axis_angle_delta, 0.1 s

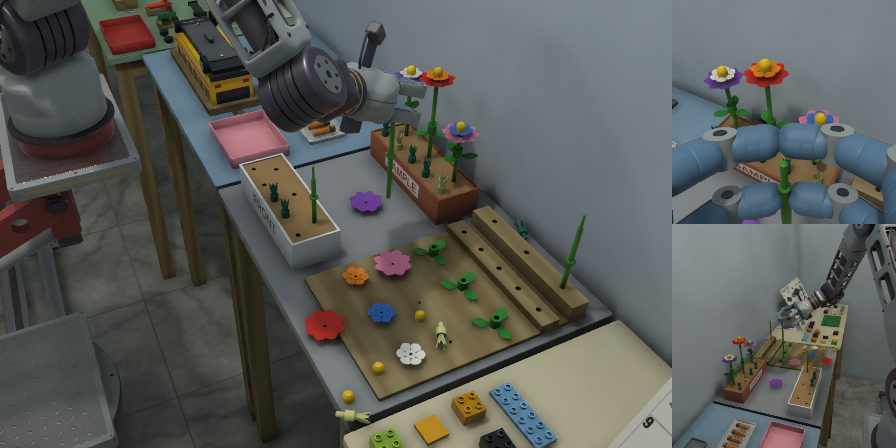R 733 -369 263, 78 45 -43, 49 -87 0, 0, tips 18 -8 130, 18 5 130, -18 10 131, -18 -9 130. Base. Camera 282 -1105 734, 33 69 -64, 90 -43 0

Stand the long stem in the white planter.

position: -4.6 4.7 -0.3; rotation: 0.05 -0.02 1.00 6.5; thumb: 0.0 0.2 -0.1; index: 0.0 -0.3 -0.2; middle: 0.0 -0.3 -0.2; ring: 0.0 0.3 -0.2
